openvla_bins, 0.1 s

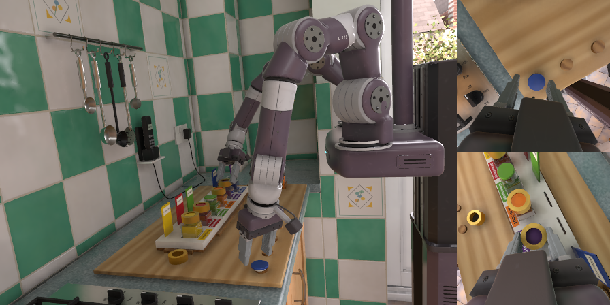R -11 106 1318, -23 91 -34, -85 -1 53, 51. L 63 237 810, -8 90 43, 84 -17 52, 57. Base. Camera 443, -10 -98 -18

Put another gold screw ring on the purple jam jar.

128 129 128 128 128 128 110 128 128 128 128 128 128 154 128 128 128
